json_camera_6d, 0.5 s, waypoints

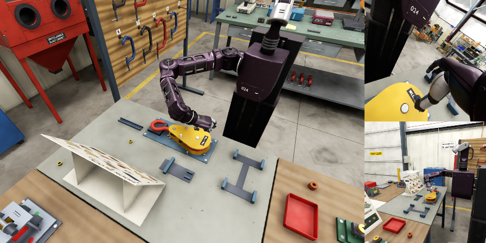R 113 34 897, 21 57 79, 98 -14 -15, 42, tips 12 2 98, 13 76 99, 5 36 63, -8 34 55, -18 33 50. Base. Camera 787, 2 -71 -71
{"arm": {"position": [0.113, 0.034, 0.897], "rotation": [-0.023, -0.808, 0.589, 0.978, -0.141, -0.154], "gripper": 0.042, "thumb": [0.012, 0.002, 0.098], "index": [0.013, 0.076, 0.099], "middle": [0.005, 0.036, 0.063], "ring": [-0.008, 0.034, 0.055], "little": [-0.018, 0.033, 0.050]}, "base": [0.000, 0.000, 0.000]}

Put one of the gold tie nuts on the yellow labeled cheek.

{"arm": {"position": [0.114, 0.034, 0.897], "rotation": [-0.023, -0.808, 0.589, 0.978, -0.141, -0.154], "gripper": 0.042, "thumb": [0.012, 0.002, 0.098], "index": [0.013, 0.076, 0.099], "middle": [0.005, 0.036, 0.063], "ring": [-0.008, 0.034, 0.054], "little": [-0.018, 0.033, 0.050]}, "base": [0.006, -0.037, 0.060]}
